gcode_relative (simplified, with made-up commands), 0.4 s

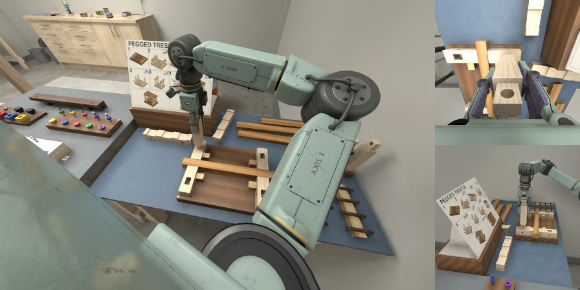R 544 332 206, 0 0 -100, 93 36 0, 39. Base. Head 31 49. Camera 223 41 575, 56 34 -75, 52 -85 0

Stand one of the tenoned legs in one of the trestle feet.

G91 G1 X-0.2 Y-1.0 Z-9.9 A0.0 B0.0 C0.0 S27.7
